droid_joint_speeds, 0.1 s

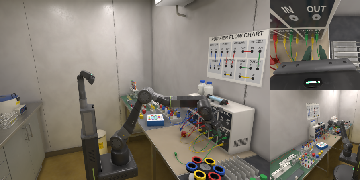R joints 33 38 48 19 68 -39, 640 -369 152, 52 2 -85, 6 -100 1, 26. Torso joints 306. Base. Camera -108 -1119 683, 27 94 -23, 96 -28 -4

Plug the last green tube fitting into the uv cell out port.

[0.29, -0.34, 0.40, 0.37, 0.48, -1.15, 0.77, 0.000, 0.000, 0.000, 0.00]
